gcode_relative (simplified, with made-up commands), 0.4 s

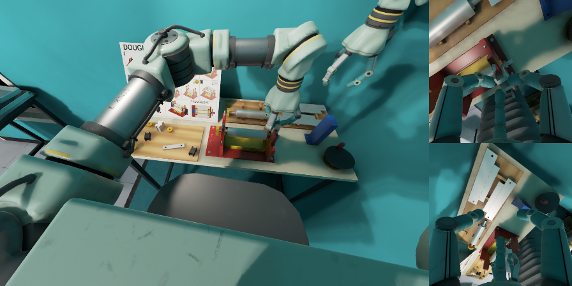R 622 -319 230, 0 0 -100, -100 -5 0, 66, tips 0 -41 147, 36 21 146, -36 20 146. L 466 -136 135, 1 -11 -99, 3 -99 11, 21, tips 0 22 133, 15 -9 132, -13 -9 131. Base. Camera 98 11 512, 56 10 -83, 18 -98 0

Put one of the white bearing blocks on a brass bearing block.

T1 G91 G1 X0.0 Y0.0 Z0.0 A0.0 B0.0 C0.0 S66.8
T2 G91 G1 X0.3 Y-0.5 Z-10.1 A0.0 B0.0 C0.0 S6.3
